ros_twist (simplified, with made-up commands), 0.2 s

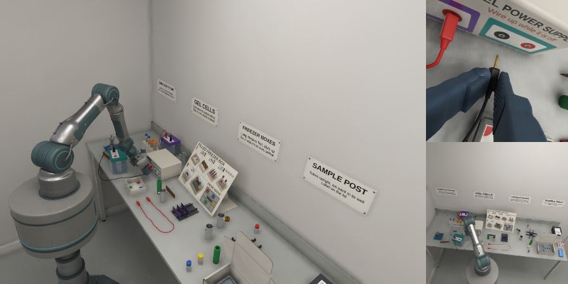R 551 212 899, 44 -22 -87, 0 -97 25, 11. Base. Camera -20 -1203 1920, 55 70 -45, 81 -58 8

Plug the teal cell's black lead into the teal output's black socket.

twist: {linear: {x: 0.035, y: 0.004, z: -0.003}, angular: {x: 0.00, y: 0.00, z: 0.00}}
gripper: {position: 0.000}
cmd_vel: {linear: {x: 0.000, y: 0.000}, angular: {z: 0.00}}
